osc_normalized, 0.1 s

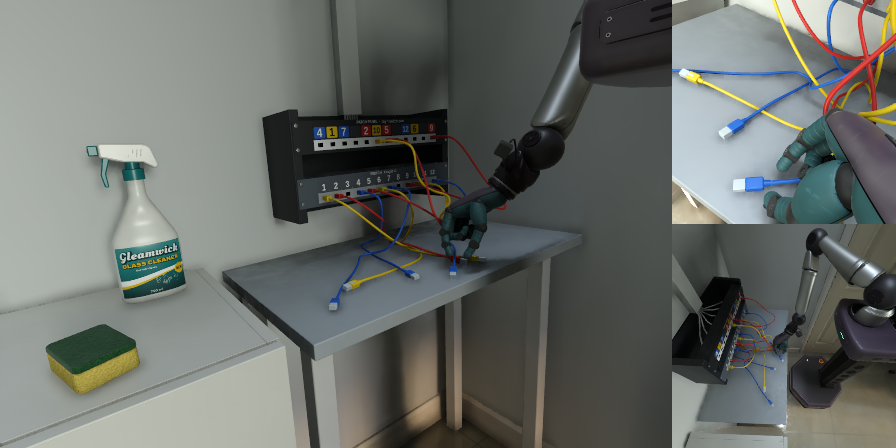R 390 24 822, -10 40 -91, 98 21 -2, 11, tips 15 28 124, 15 65 125, 6 44 74, -10 40 66, -21 39 60. Base. Camera -40 586 1031, 82 -53 -20, -56 -83 -8

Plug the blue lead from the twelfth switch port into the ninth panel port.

[-0.011, 0.042, -0.026, 0.002, -0.014, 0.013, 0.75, 0.000, 0.000, 0.000, 0.000, 0.000, 0.000, 0.000, 0.000, 0.000, 0.000, 0.000, 0.000, 0.000, 0.000, 0.000, 0.000, 0.000, 0.000]
